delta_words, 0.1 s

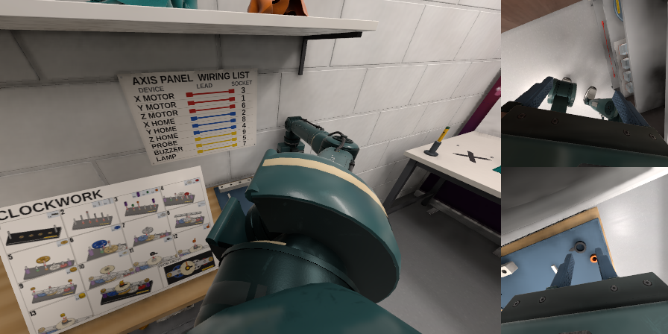R 177 469 685, 0 100 0, 97 0 24, 40. L -285 646 -116, -8 99 8, 18 -7 98, 110. Base. Head -72 34. Camera 1311, 0 57 82, 100 0 0

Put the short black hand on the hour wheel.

R left 1 up 1 near 1 tipaway 0 L left 1 tipaway 0 B501501500 E501500
